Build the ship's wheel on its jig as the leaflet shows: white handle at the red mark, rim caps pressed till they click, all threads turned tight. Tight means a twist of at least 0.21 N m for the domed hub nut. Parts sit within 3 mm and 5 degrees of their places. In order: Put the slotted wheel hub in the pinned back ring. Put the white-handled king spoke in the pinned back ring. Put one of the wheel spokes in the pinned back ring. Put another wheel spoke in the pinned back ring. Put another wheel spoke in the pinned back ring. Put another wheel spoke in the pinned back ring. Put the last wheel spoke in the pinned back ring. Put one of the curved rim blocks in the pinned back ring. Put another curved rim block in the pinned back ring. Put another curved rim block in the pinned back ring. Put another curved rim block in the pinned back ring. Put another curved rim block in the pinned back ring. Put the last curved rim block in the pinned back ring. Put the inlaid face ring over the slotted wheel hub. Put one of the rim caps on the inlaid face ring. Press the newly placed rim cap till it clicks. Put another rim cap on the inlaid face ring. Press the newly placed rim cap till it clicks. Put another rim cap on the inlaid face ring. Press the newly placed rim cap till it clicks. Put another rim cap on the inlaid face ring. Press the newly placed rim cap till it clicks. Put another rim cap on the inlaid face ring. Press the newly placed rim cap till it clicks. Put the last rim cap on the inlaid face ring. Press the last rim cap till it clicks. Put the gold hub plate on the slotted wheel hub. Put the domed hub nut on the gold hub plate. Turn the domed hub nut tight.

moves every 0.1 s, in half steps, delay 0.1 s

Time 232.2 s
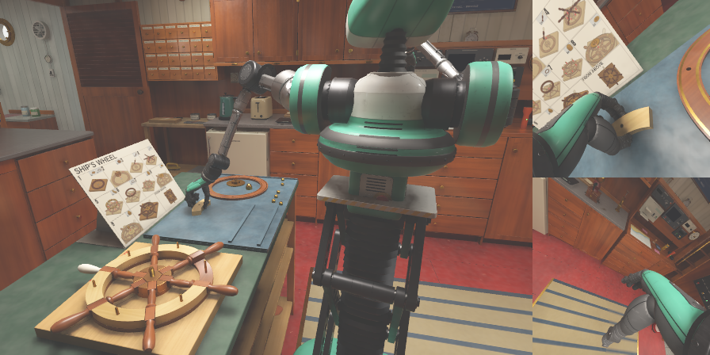C520 R636523593499600500542500591096t515488623i521606624m504606625r487607622l472604602e655521505 L431634543500600500597500476029t515476624i524431625m506432625r490460560l479460554e490512544

Lr500499497l500499498
hold
L500484500
L500456500r500499499l500499499
L503430493500492500500
L507416483500476500500e534428494
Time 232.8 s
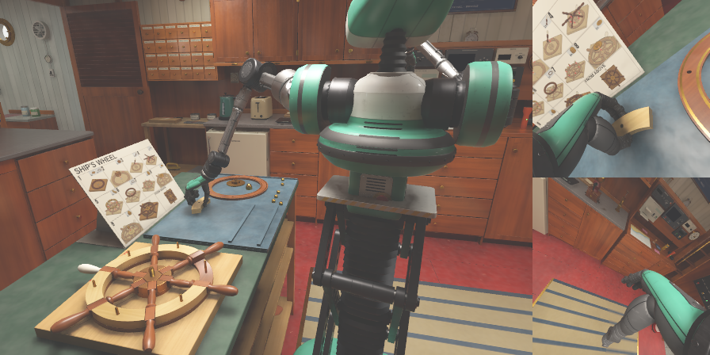C520 R636523593499600500542500591096t515488623i521606624m504606625r487607622l472604602e655521505 L431630543500600500597500476029t515476624i524432625m506432625r490459557l478459552e491509544

L511422461500458500500i499509498r499498499l500500499
L515442435500444500500
L518466419500434500500
L518484415499430497500
L517494418499430497500
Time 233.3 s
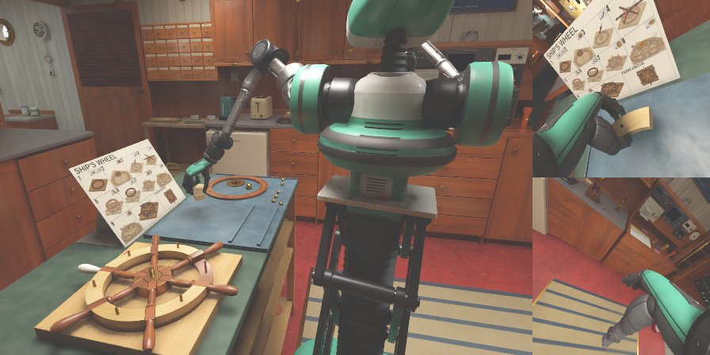C520 R636523593499600500542500591096t515488623i521606624m504606625r487607622l472604602e655521505 L434613530499600501599500516029t515476624i524431625m506432625r490457556l478458551e502496545

L517496423500430500500
L517496427500428500500
L517496429498428499500
L514496430498430499500
L513496432498430499500e491528507
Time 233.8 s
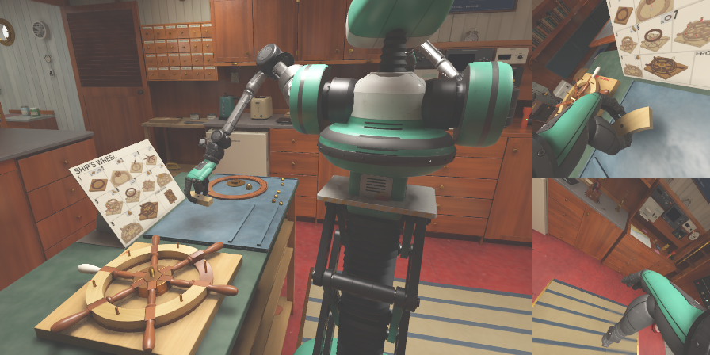C520 R636523593499600500542500591096t515488623i521606624m504606625r487607622l472604602e655521505 L438612510500600501569499573029t515476624i524431625m506432625r490457556l478458551e506500548

L514496437501430498500e485530505
L514496437501430498500e473526498
L514496437501432498500
L515496435498432499500
L515496435498430499500
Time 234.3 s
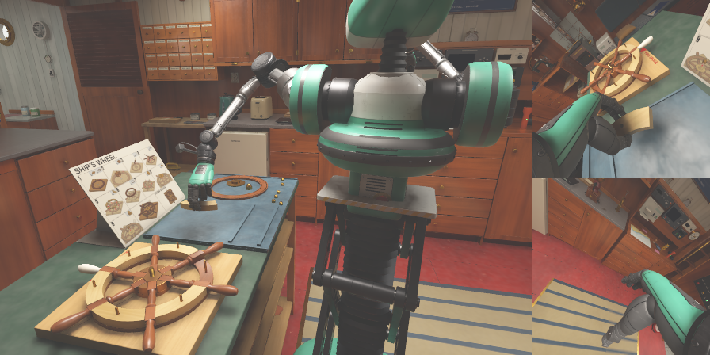C520 R636523593499600500542500591096t515488623i521606624m504606625r487607622l472604602e655521505 L442611493500600501511499599029t515476624i524431625m506432625r490457556l478458551e500506548

L516494436501430498500
L514494437501432498500
L515496435500432500500
L515496433500430500500
L517496434500430500500
